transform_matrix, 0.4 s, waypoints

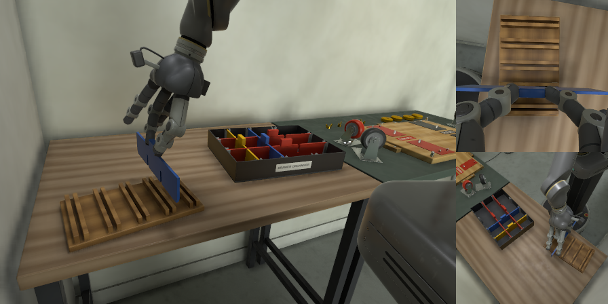R 450 437 152, -13 36 -92, 92 40 3, 32, tips 0 -29 176, 30 110 169, 0 26 178, -30 110 169. Camera -103 379 367, 91 -15 -40, -14 -99 7
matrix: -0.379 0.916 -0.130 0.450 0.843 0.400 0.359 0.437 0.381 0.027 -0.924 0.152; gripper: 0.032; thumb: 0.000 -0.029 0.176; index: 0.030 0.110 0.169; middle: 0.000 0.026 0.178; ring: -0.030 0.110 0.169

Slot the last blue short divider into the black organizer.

matrix: -0.343 0.932 -0.115 0.498 0.856 0.361 0.369 0.363 0.386 0.028 -0.922 0.174; gripper: 0.017; thumb: 0.000 -0.008 0.168; index: 0.030 0.104 0.173; middle: 0.000 -0.007 0.164; ring: -0.030 0.108 0.171
